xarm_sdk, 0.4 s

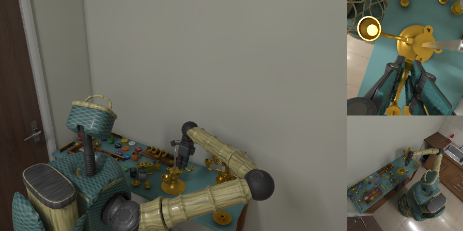R 554 -90 211, -4 13 -99, 96 28 0, 13. Camera -463 -869 1174, 68 57 -46, 66 -75 4
arm.set_servo_cartesian([553.5, -89.6, 211.2, -179.9, -7.8, 106.2])
arm.set_gripper_position(100)

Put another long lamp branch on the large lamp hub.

arm.set_servo_cartesian([547.9, -89.2, 205.1, -180.0, -7.7, 107.9])
arm.set_gripper_position(0)
